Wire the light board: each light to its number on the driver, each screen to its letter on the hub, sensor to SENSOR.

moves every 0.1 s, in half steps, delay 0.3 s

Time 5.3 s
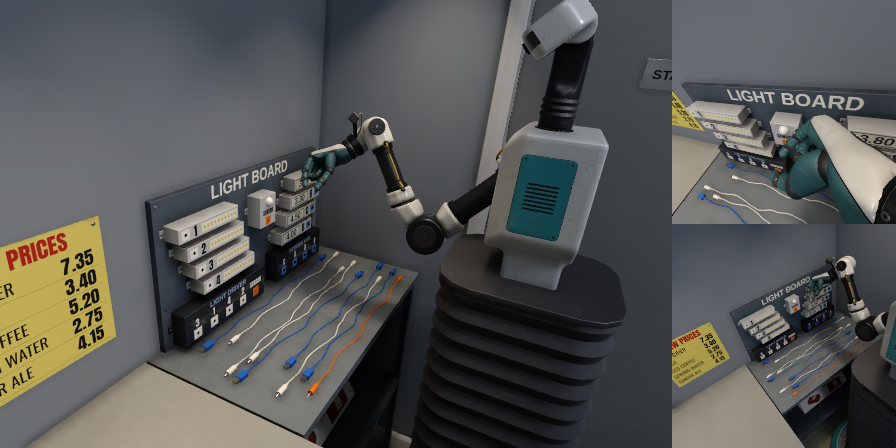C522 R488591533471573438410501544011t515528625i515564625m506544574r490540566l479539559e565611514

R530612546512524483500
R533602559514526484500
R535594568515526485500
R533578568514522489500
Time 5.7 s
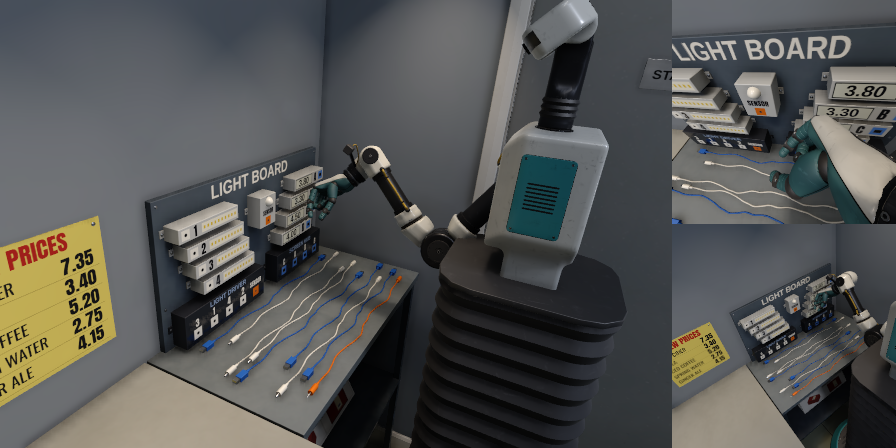C522 R492615541472578444418511556012t515528625i515565625m506544574r490540566l479539559e576620513

R528560559513518491500
R520534538509512495500
R509514515503506497500
R502500501
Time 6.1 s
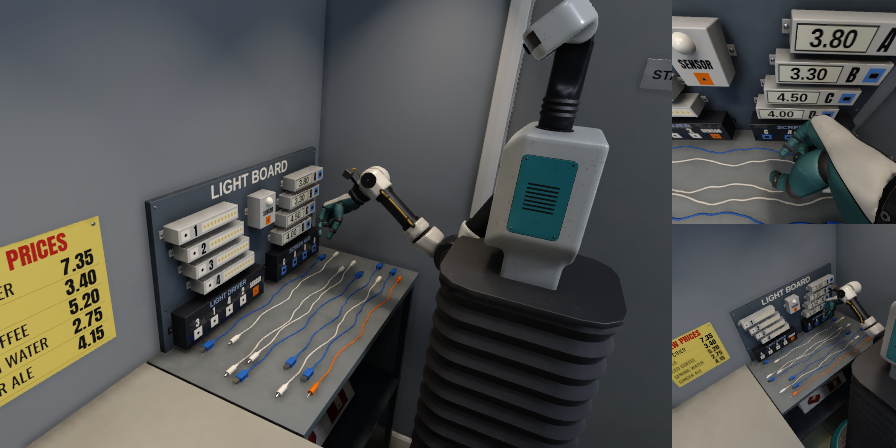C522 R499634554472585455428513569012t515528625i515565625m506544574r490540566l479539559e586626515

hold
hold
hold
hold
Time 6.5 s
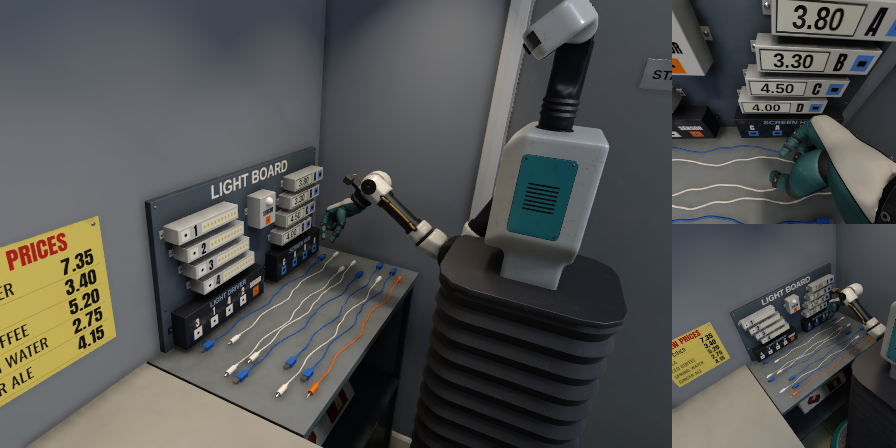C522 R500637558472586458432513572012t515528625i515565625m506544574r490540566l479539559e589627517

R502494496
R502492496
hold
hold
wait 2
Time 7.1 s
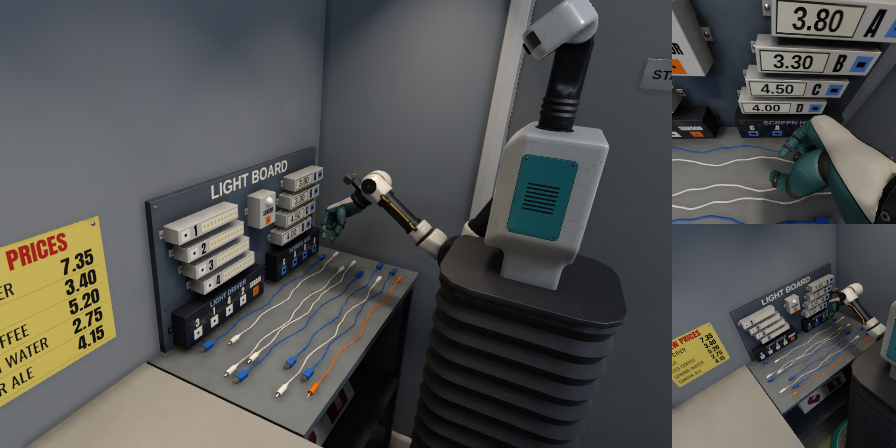C522 R500637558472586458431512572012t515528625i515565625m506544574r490540566l479539559e589627517

B500502506
B499505517
B498509531
B496512544
B495516555
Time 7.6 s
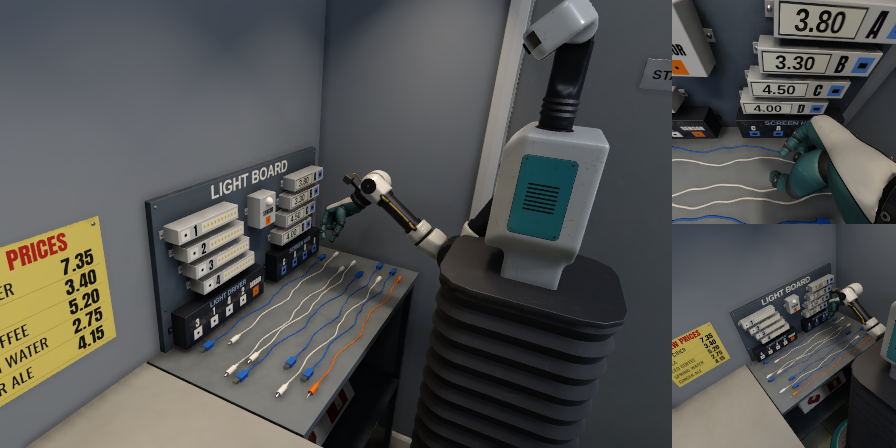C522 R499637557472586458431512571012t515528625i515565625m506544574r490540566l479539559e588627517

R501496494 B495519563
B495521571
B494521576
B493522581
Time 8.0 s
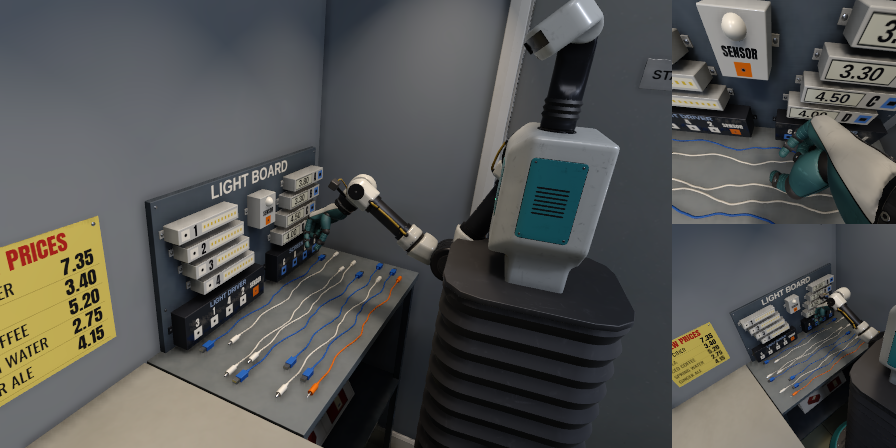C522 R488637536478586455422513561012t515528625i515565625m506544574r490540566l479539559e582627509

B493523580
B493523580
B493522576
B494520570
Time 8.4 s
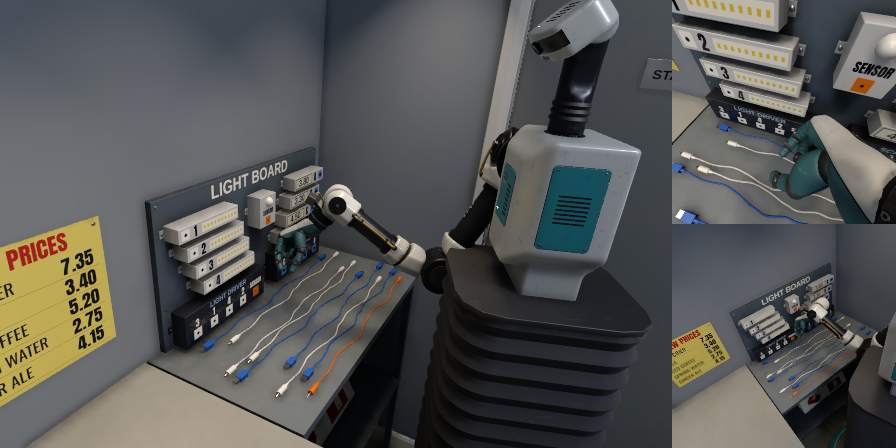C522 R474637499489586451410513543012t515528625i515565625m506544574r490540566l479539559e572627495

B495518563
B496515554
B497512541
B498509530
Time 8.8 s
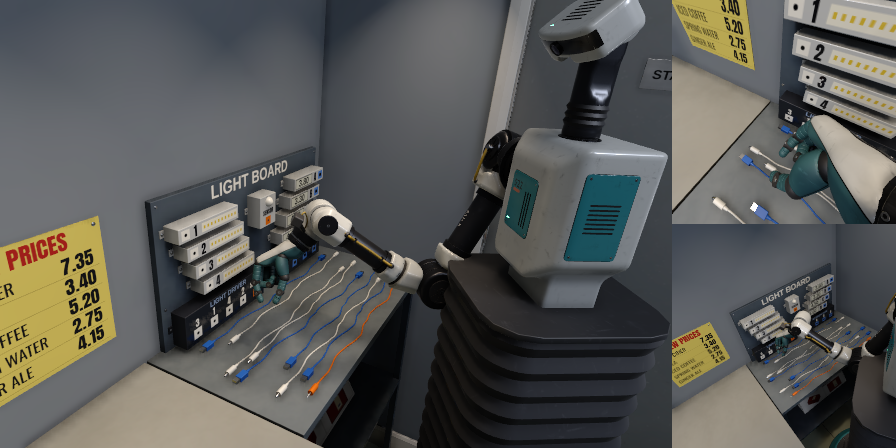C522 R469637461499587450403512523012t515528625i515565625m506544574r490540566l479539559e566627478

B499505517
hold
hold
hold
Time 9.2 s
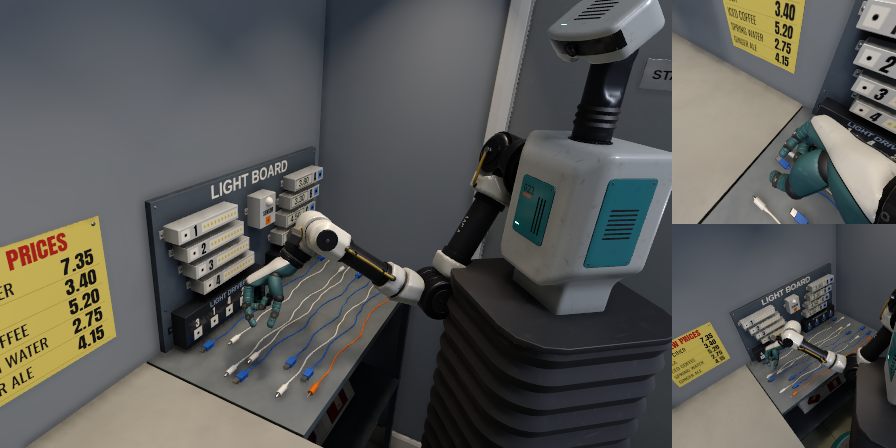C522 R469637441505587450401512512012t515528625i515565625m506544574r490540566l479539559e564627467

hold
hold
hold
R495508520504504500500
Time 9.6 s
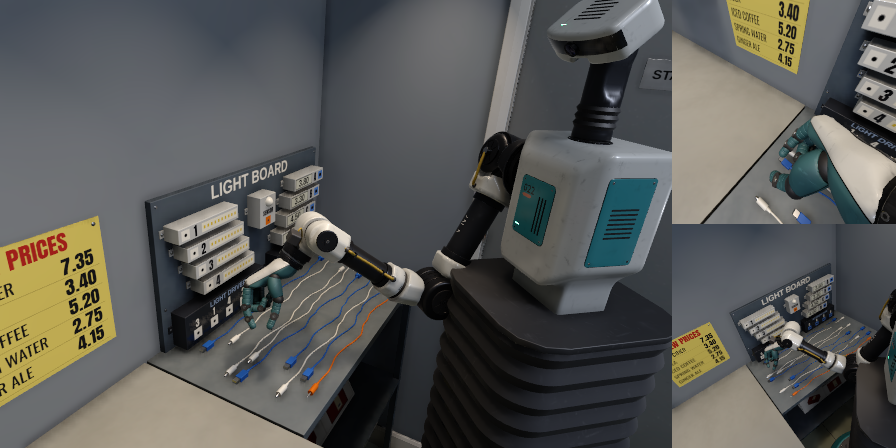C522 R469637441505586450401512511012t515528625i515565625m506544574r490540566l479539559e563627466

R488520545509510500500
R480534574515516500500
R479540587517518501500
R477544595519520502500
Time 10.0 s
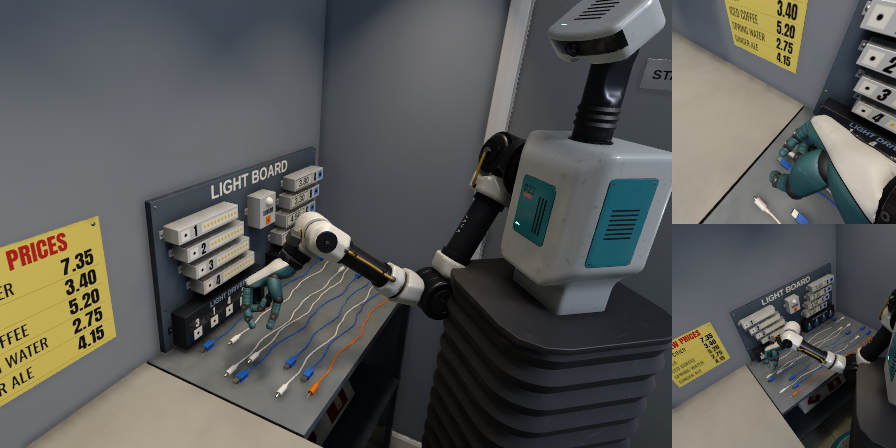C522 R469638443505587452402512513012t515528625i515565625m506544574r490540566l479539559e563627467

R477544595518520504500
R475544594518520504500
R471548590518520504500
R462556579516518503500
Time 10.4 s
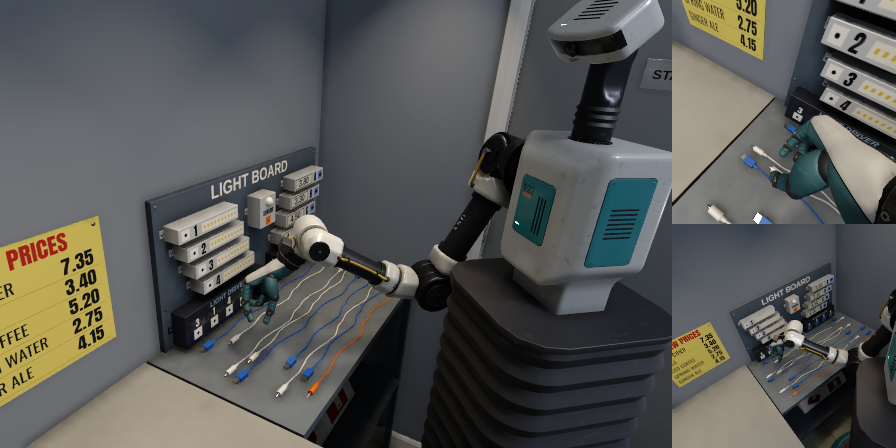C522 R464646461499592461404510526012t515528625i515565625m506544574r490540566l479539559e563628477

R453562566512514503500
R452556549509510504500
R459542532507508503500
R476522514
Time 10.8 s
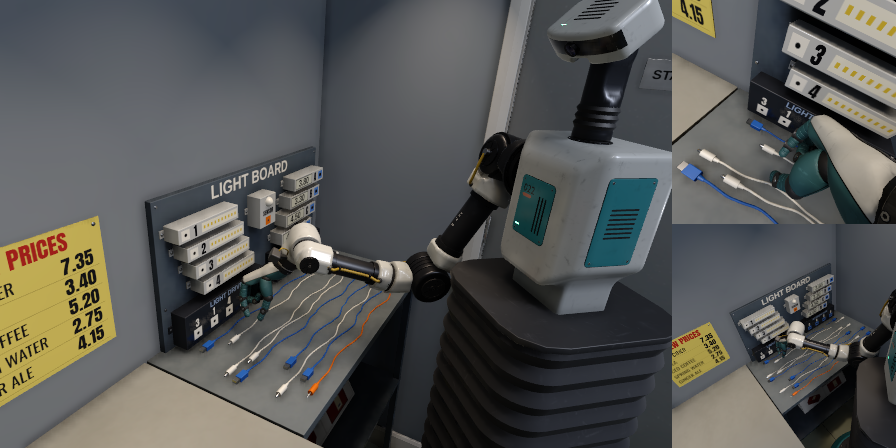C522 R457657479493596472408505539012t515528625i515565625m506544574r490540566l479539559e563628487

R492506503
hold
hold
hold
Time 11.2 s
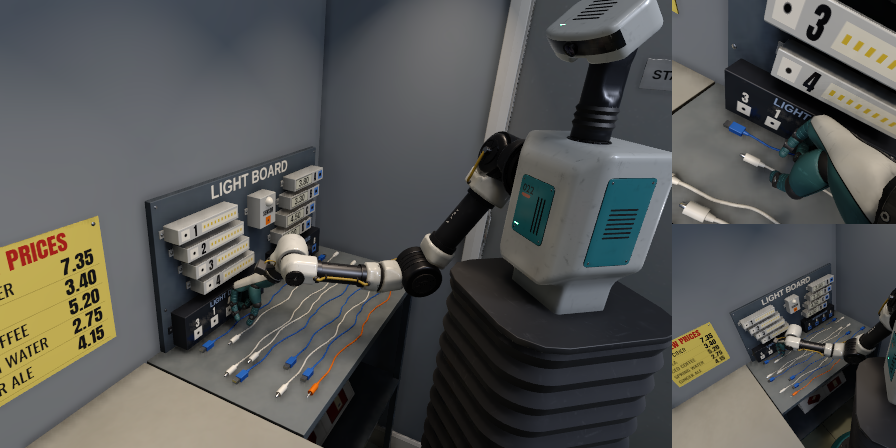C522 R450665485491597476410502543012t515528625i515565625m506544574r490540566l479539559e558625488

R493510477
R486522459499502502500
R484530453
R491530467
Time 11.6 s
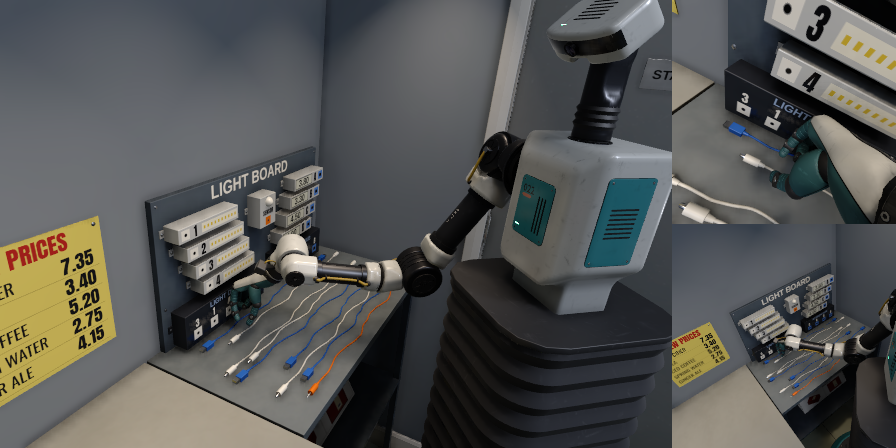C522 R450665485491597476410502543012t515528625i515565625m506544574r490540566l479539559e557625488

R497526483502500501500
R501520494
R501510498
hold
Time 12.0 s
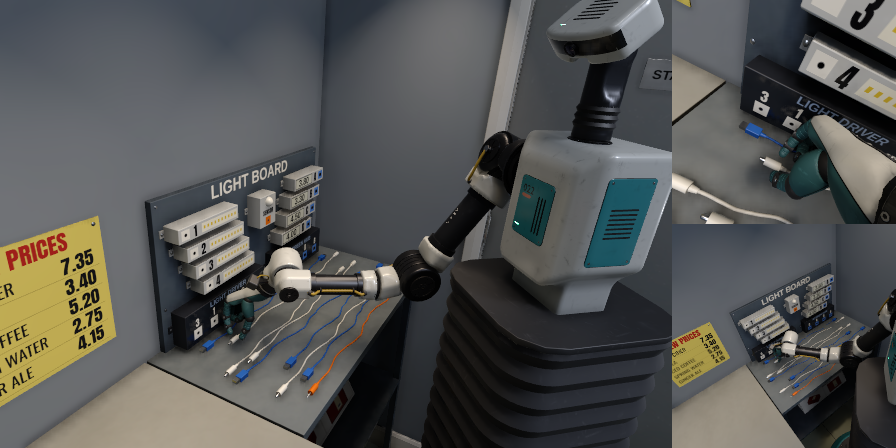C522 R447672477490597476410502544012t515528625i515565625m506544574r490540566l479539559e555624481

Rt499501499
hold
hold
Rt499505500i500496500
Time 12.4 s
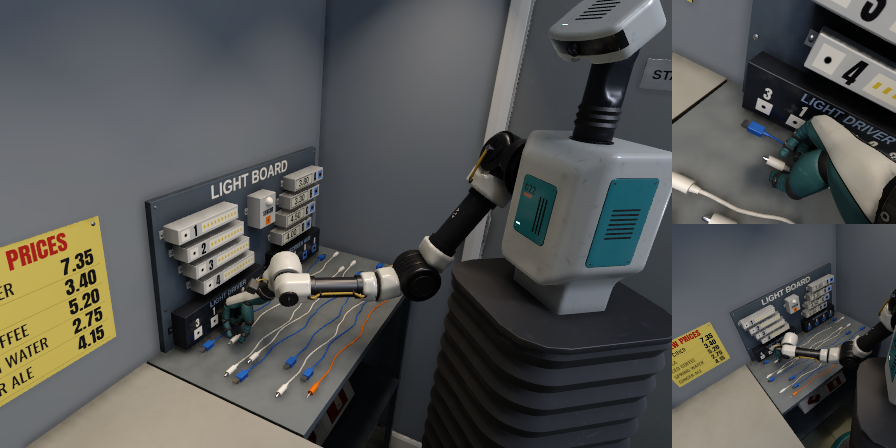C522 R447673477490597476410501544012t516527625i515565625m506544574r490540566l479539559e554624480

Rt500505500
hold
Rt500505500i501495500
Rt500505500
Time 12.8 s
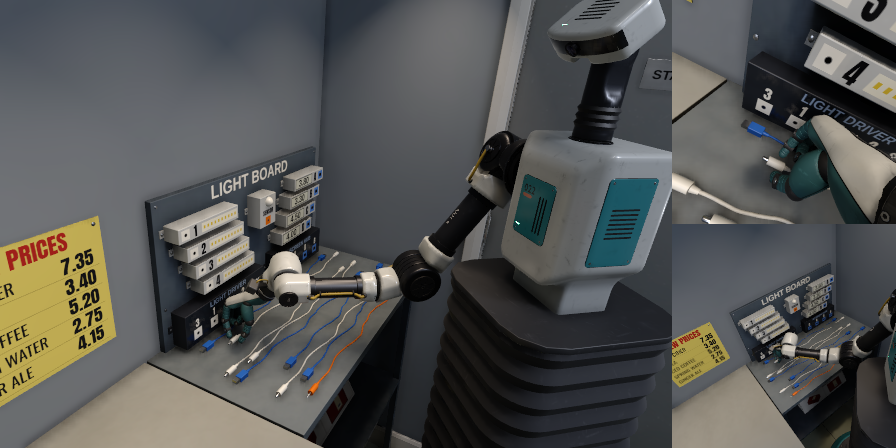C522 R447673477489597476410501544011t515528624i515563625m506544574r490540566l479539559e554624480

Ri500496500
Rt500507499i500495500
Rt500507499
Rt499503499i500499499
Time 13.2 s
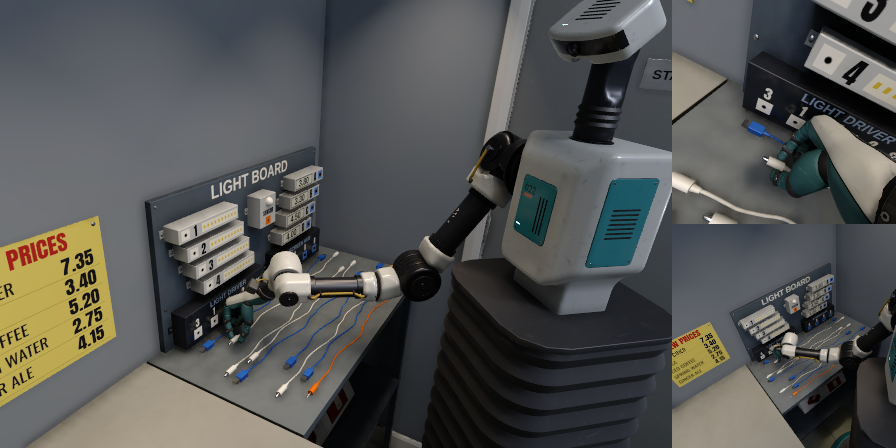C522 R447673477490597476410501544006t515530625i516558625m506544574r490540566l479539559e554624480

Rt500509497i501493497m500500499r500500499l500500499
Rt501516495i503486494m500500497r500500497l501500497
Rt501521493i503482493
Ri503483493m500500497r500500497
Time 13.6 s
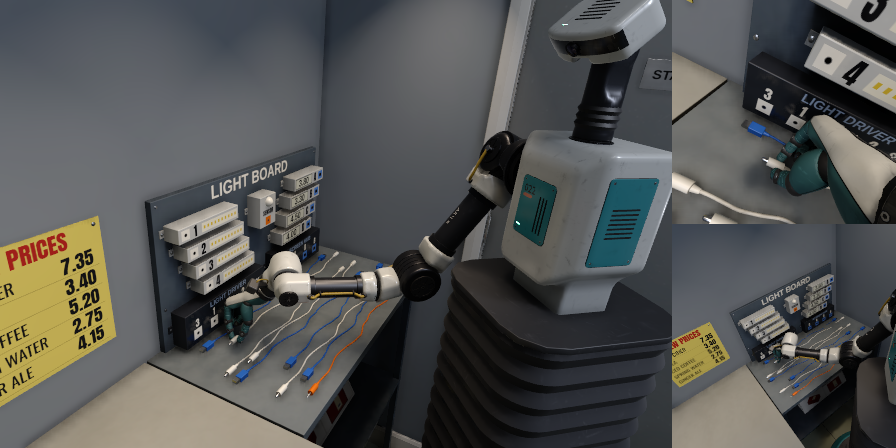C522 R447673477490597476410501544004t516531625i516556626m506544574r490540566l479539559e554624480

Ri503484493m500500497r500500497l501500498
Rm500500497r500500497l500500498
Rm500500497r500500497l500500498
R503502499m500500497r500500497l500500498
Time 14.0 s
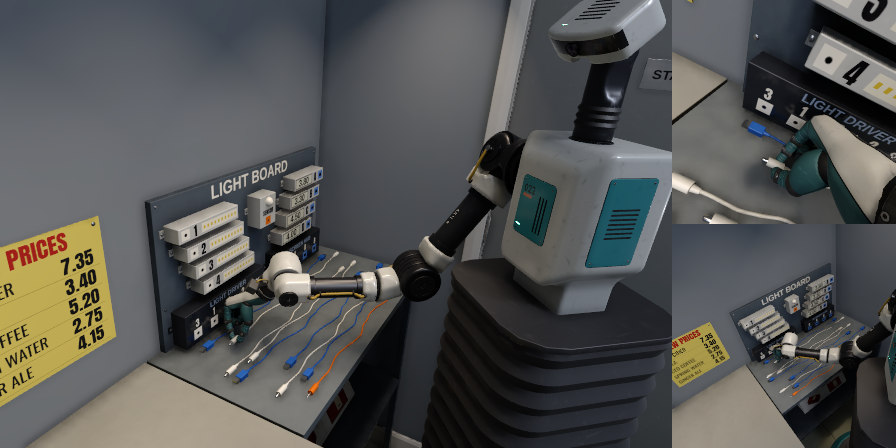C522 R447673477490597476410501544001t516533624i516554625m506544571r490540563l479539557e554624480

R503496499
R502484501m500500497r500501497l500501498
R502468501
R503464499t503513496i501489496m500500497l500501498
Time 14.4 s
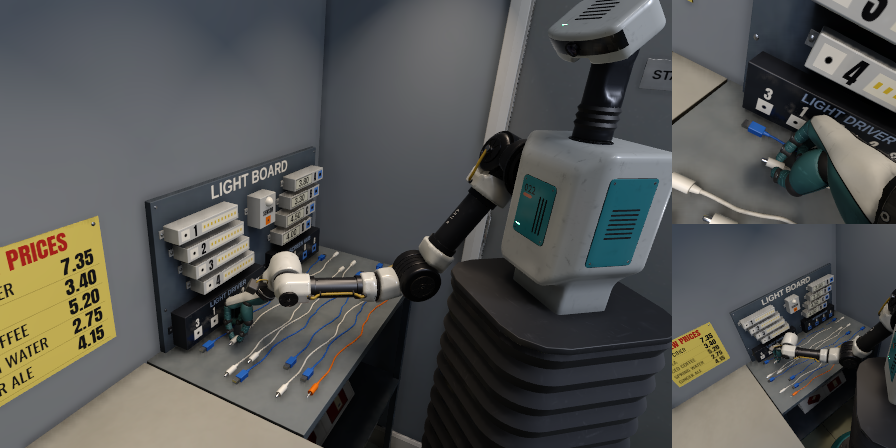C522 R447673477490597476410501544001t516533624i517554625m506544567r490540559l479539554e554624480

R505476498t503508498i500494498r499501499
Rm500501498l500501499
Rr500502499
hold
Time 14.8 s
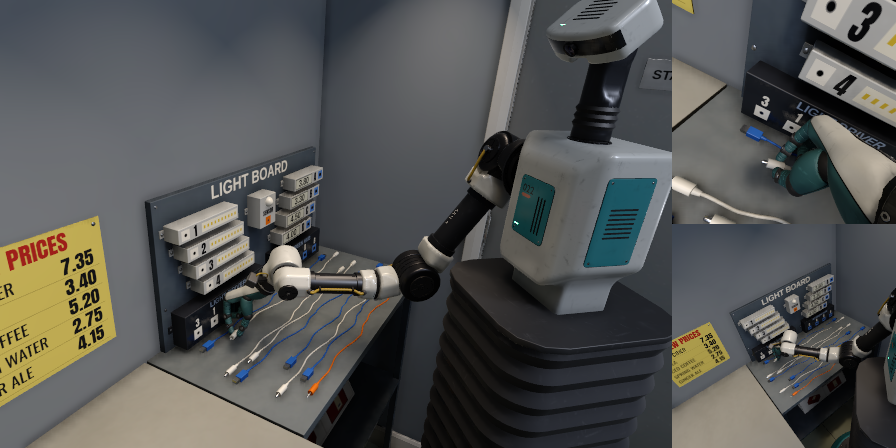C522 R447668477490597476410501544001t515533624i517555625m506544564r490541557l478540552e555624481

R500498500
R500508500
R500520500
R501522498
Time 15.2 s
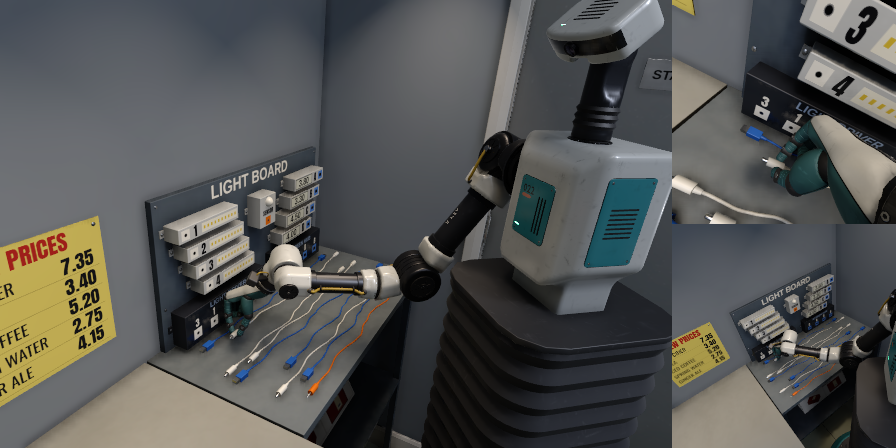C522 R447668477490597476410501544002t516533624i517555625m506545563r490542556l478541551e555624481

R501516498
R503506499
hold
hold
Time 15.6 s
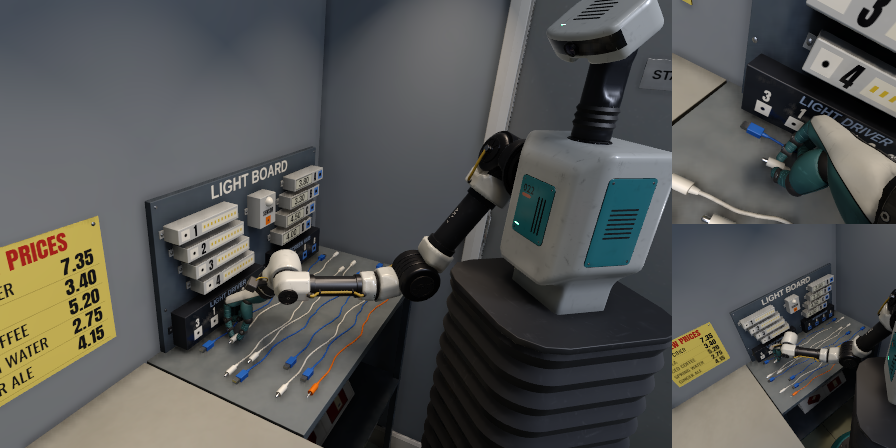C522 R447672477490597476410501544002t516533624i517555625m506545563r490543556l478541551e555624480

hold
Rt501504499i500496499
Rt499500500i500499500
Rt500498500i500502500
Rt500496500i500504500
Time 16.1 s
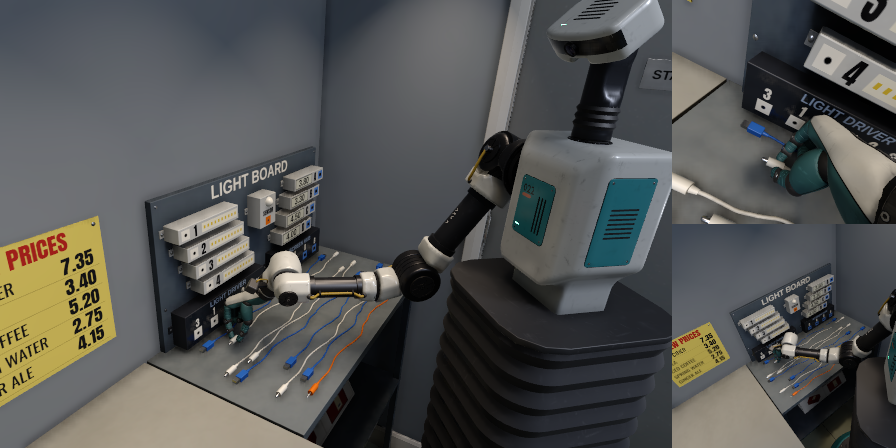C522 R447673477490597476410501544002t516533624i517555625m506545563r490543556l478541551e555624480

Rt500494500i499509500m500500502r500499502l500499501
Rt500493500i499510500m500497504r500497503l501497503
Rt499494500i498510500m500500505r500498506l501498505
R501498498m500498505r500499504
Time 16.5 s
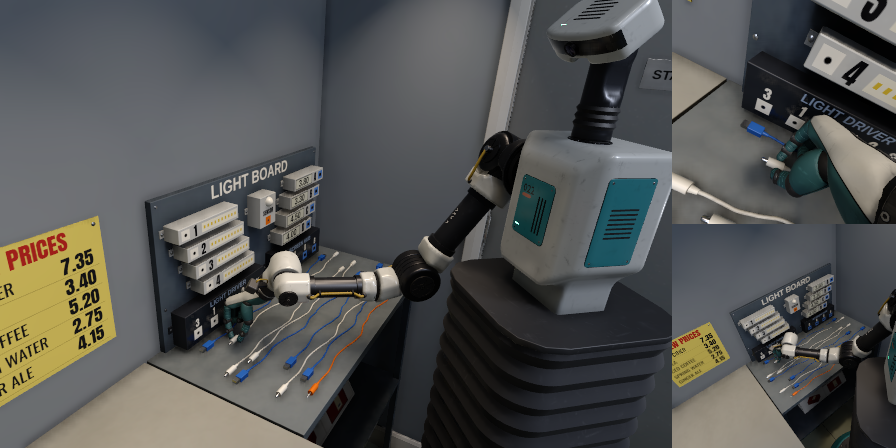C522 R447673477490597476410501544005t516531624i517557626m506545563r490543556l478541551e555624480

Ri498505500m500500506r500500503l500500502
Rt499502500i499503500m500500507r500500505l500500504
Rt500510498i501493498m500501504r499500503l500500503
Rt501517496i502485496m500501498r499501499l500501500
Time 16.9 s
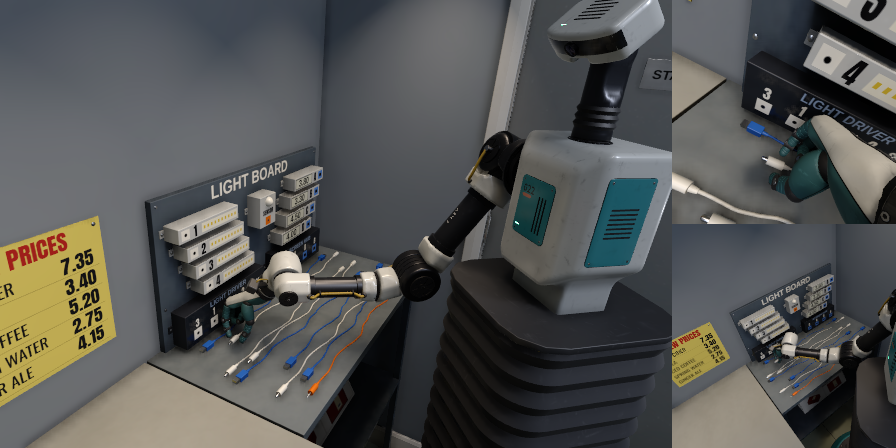C522 R447673477490597476410501544016t515524624i515567625m506544568r491540561l479539555e555624480

Rt502519495i503481495m500500497r500500497l501501497
R502494501i502488497m500500497r500500497
R510478511t501505499i501496499m500500497r500500497l501501498
R520462524t500499501i500501501m500500497l500500498
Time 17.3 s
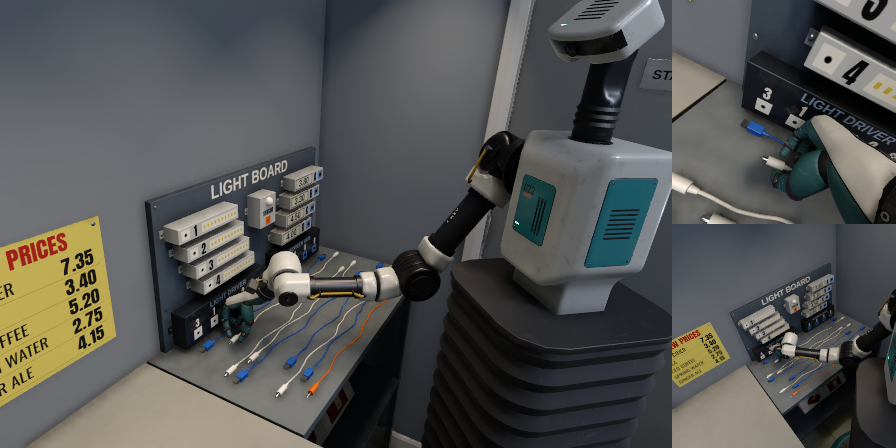C522 R447673477490597476410501544005t515533623i516562623m506544573r490540564l478539558e555624480

R523448532t499497501i499503501m500500497r500500497l500500498
R523452532t499499501i499501501m500500497r500501498l500501498
R515466520498498499500t500498500i500501500m500500499r500501499l500501500
R509486509t500494501i499505501m500500503r500500503l500499503
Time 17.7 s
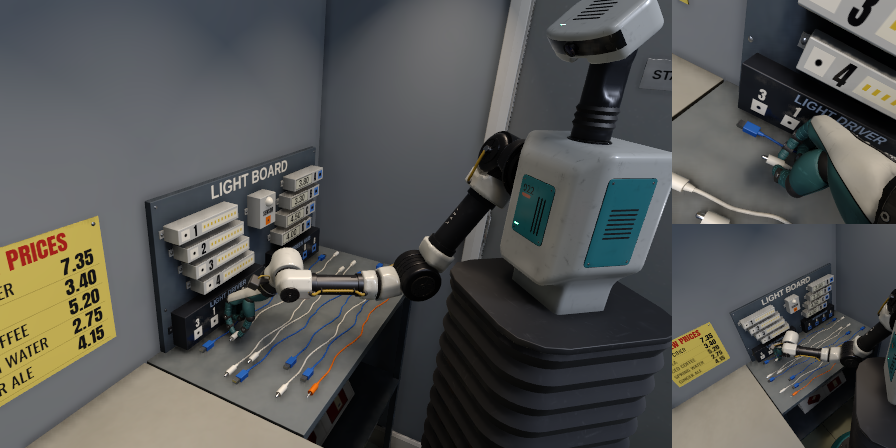C522 R448670480490597476410501544001t516535623i516559623m507544568r490540561l479540555e556625483

R503494499l500499503
hold
Rm500500502r500500502l500500502
R497506492502498501500m500500502r500500502
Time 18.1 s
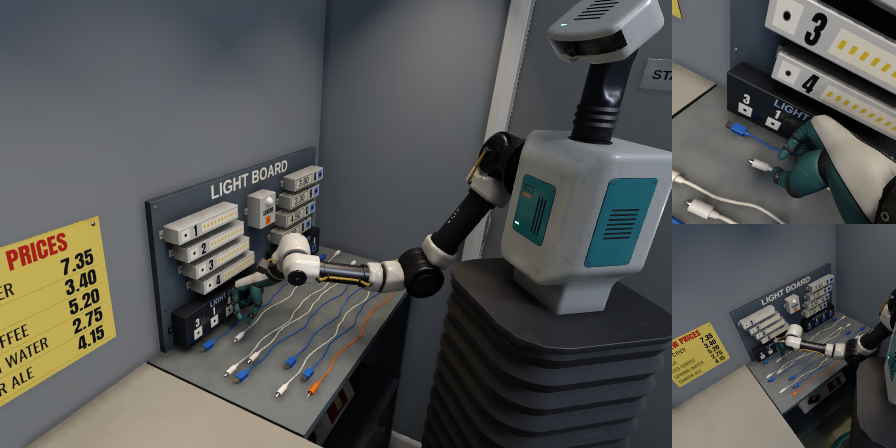C522 R451664484490596475410502543005t515532624i516561624m507544567r490541560l478541554e558626488

R493524481502492501500r500500502
R491536476500490500500m499500502r500500502l501500502
R493536481500492500500m499500502r500500502
R496530489500496500500m500500502
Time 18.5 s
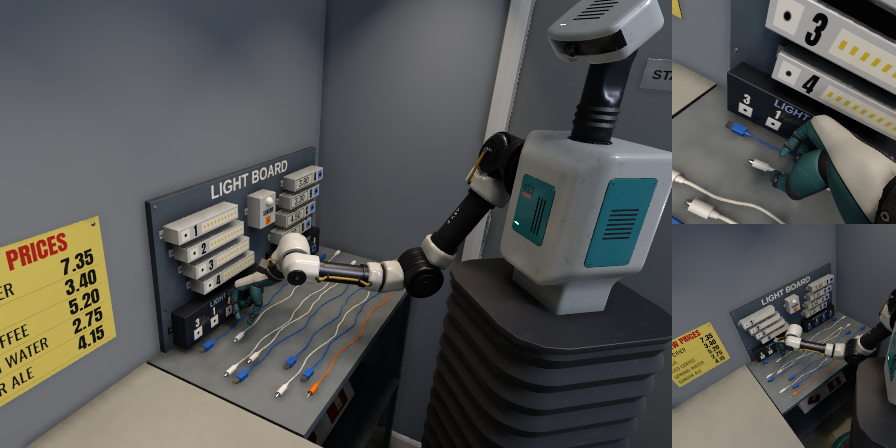C522 R451664484490597476410502543011t515528624i515565625m507543570r490540563l478540557e558626487

R499526493m500500502l500499501
R502516496500498500500
hold
hold
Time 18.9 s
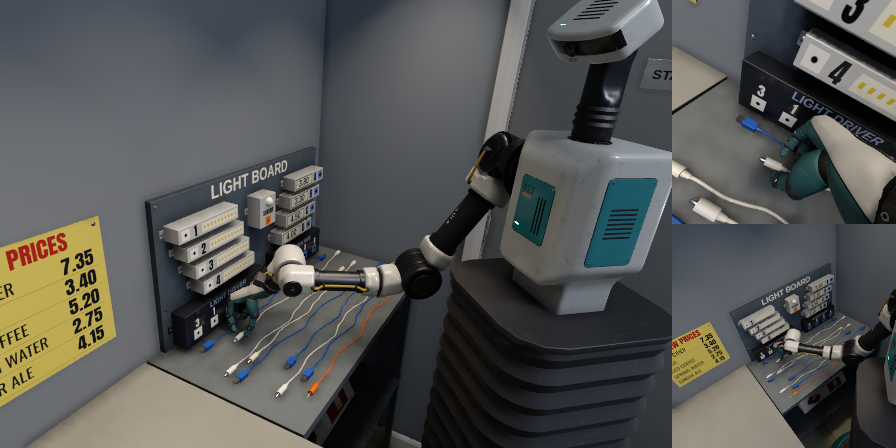C522 R449672481492597475407502538011t515528624i515566625m506543572r490540565l479540559e557625485

hold
Rt500504500i501496500
hold
Ri500496500
Rt500506500i500496500
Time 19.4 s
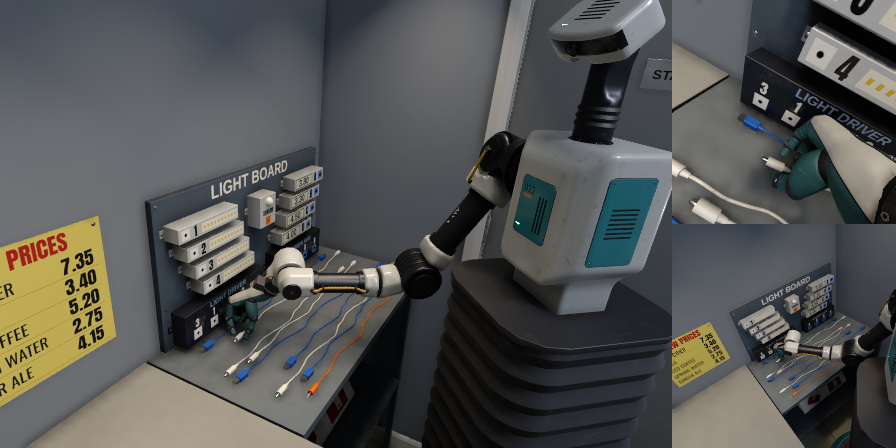C522 R449673480492597475407501537011t515528624i515565625m506543574r490540566l478539560e556625484

Ri500496500
Rt499506499i500496500
R501508498t499507499i500496500
Rt499507499i500496500
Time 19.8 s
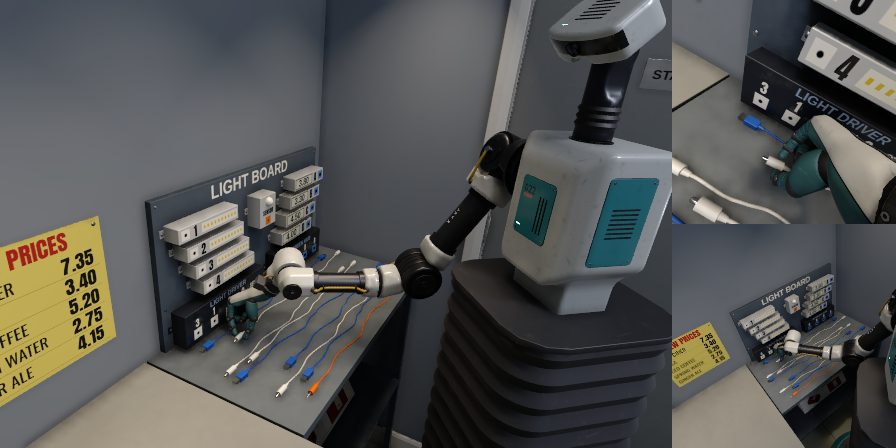C522 R449673480492597475407502537007t516530625i516560625m506543574r490540566l478539560e556625484

Rt500504499i501498499
Rt501511497i502491497m500500498r500500499l500501498
Rt501517494i503485494m500500497r500500497l501500497
Rt502520493i503483493m500500497l501501497
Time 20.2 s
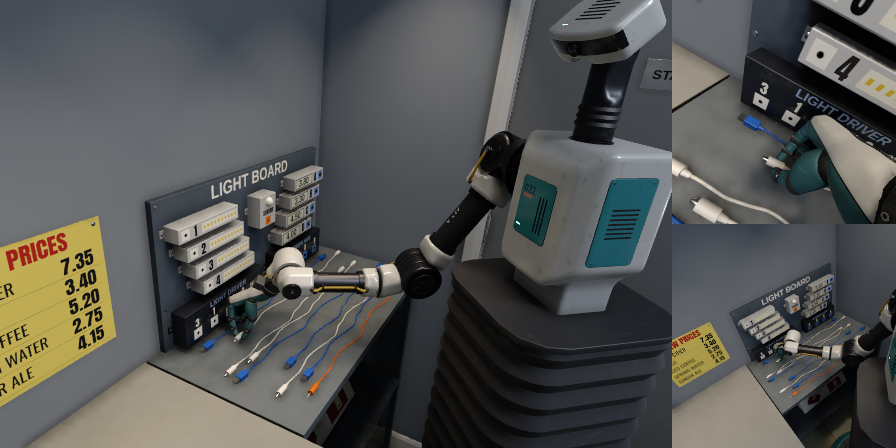C522 R449673480492597475407502537002t515533625i516557626m506543574r490540566l478539560e556625484

Rt501520493i502483493m500500497r500500497l501501497
Rm500500497r500500497
Rm500500497l500500498
Rt502520493m500500497r500500497l500500498
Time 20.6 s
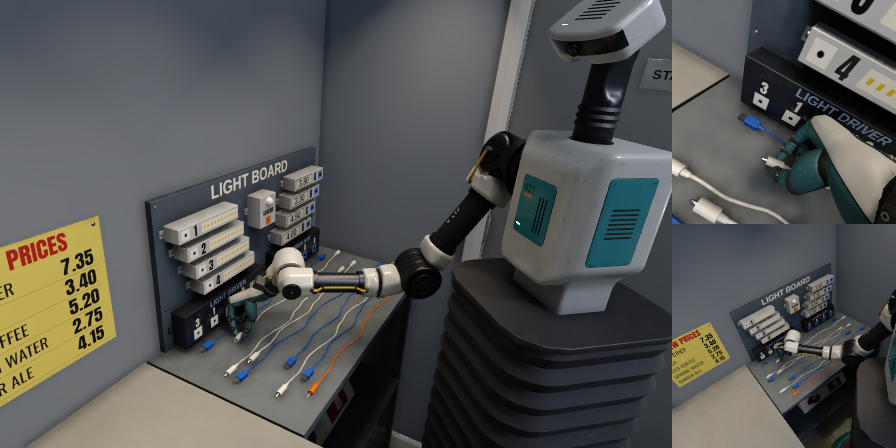C522 R449673480492597475407502537000t516534624i518556625m506543571r490540563l479539557e556625484

R504504500
R504496500m500500497r500501497l500501498
R503484499
R503468499t502519493m500500497l500501498
R501464498t501513496i502488496m500501498r499501498
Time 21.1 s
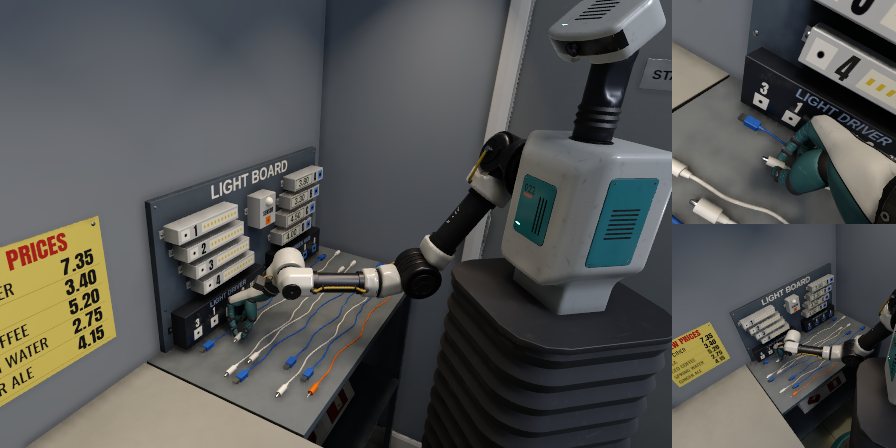C522 R449673480492597475407502537000t516534624i516556625m506544567r490540559l479540554e556625484

Rt501509498i501493498m500501498
R503490499l500501499
Ri501492497r500501499
R503496499
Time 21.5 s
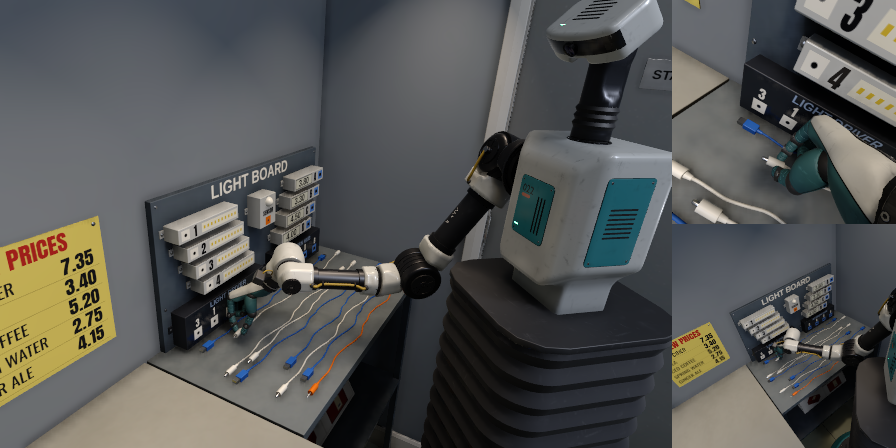C522 R449669480492597475407502537001t515535624i516556625m506544564r490541557l478541552e556625485

R503498499
R503510499
R503522499
R503524499
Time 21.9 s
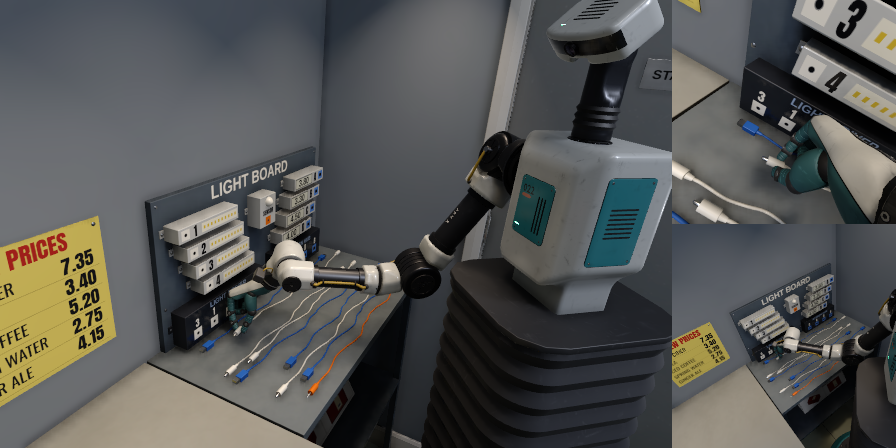C522 R449668480492597475407502537002t515534625i516557626m506545563r490542556l478542551e556625485

R503516499
R503506499
hold
Rt502511496i502490496
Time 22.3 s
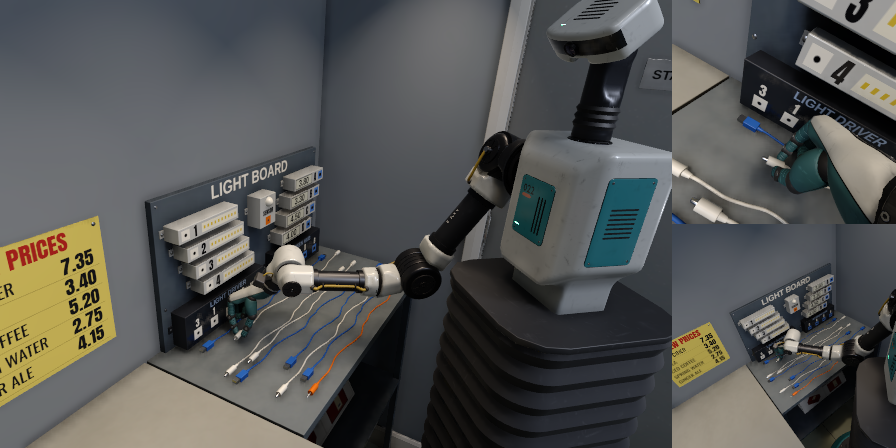C522 R449672480493597475407502537002t515534625i516557625m506545563r490542556l478542551e556625485

Rt502513496i502488496
Rt502514495i502486495r500501500
Rt501507498i501493498
Rt499500500i500501500r500499500
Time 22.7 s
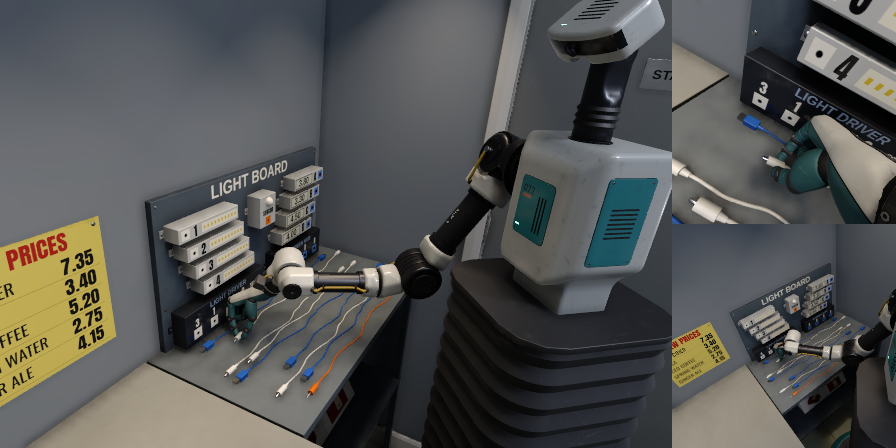C522 R449673480492597475407502537001t516535625i516557625m506545563r490542556l478542551e556625485

Rt500498500i500502500r500499500
Rt500496500i499504500
Rt500493500i499507500m500500502r500499502l500499501
Rt500493500i499508500m500497504r500499506l501497503
R503500497i499508500m500499507r500499505l501498506
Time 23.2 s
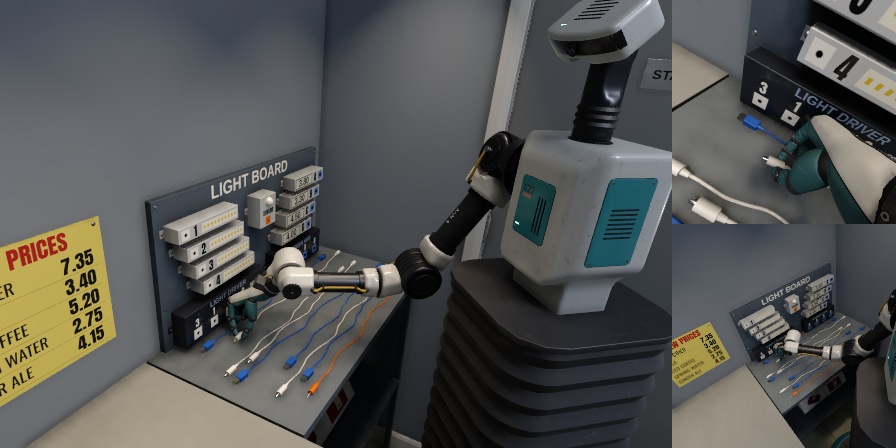C522 R449673480492597475407502537003t515533625i516558626m506545563r490542556l478542551e556625485

Rt499496500i499507500m500500504l500500504
Rm500500503r500500502l500500503
Rm500500502r500500502l500500502
Rt500507499i501497500m500500505r500499504l501499503
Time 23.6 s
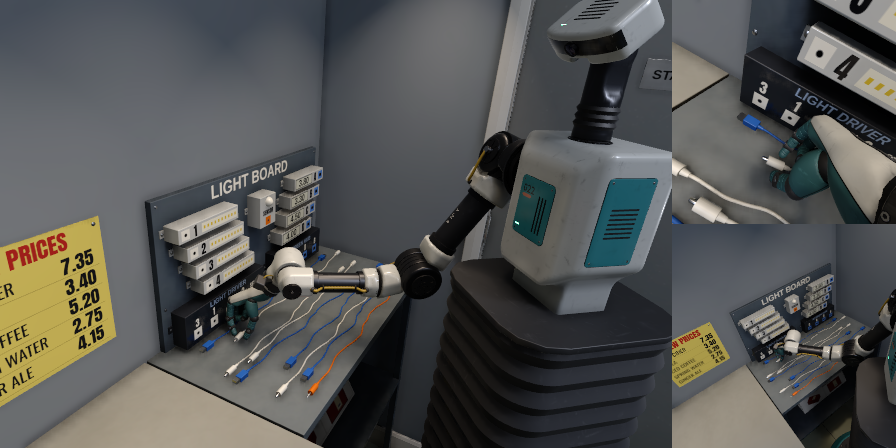C522 R449673480492597475407502537011t516527624i515564625m506543567r490541560l479540554e556625485

Rt501514497i502489498m500501501r500500501l501500500
Rt502521494i503482495m500500497r500500497l501500498
R504496502m500500497r500500497
R508478512t499491502i498506502m500500502r500500502l500500502
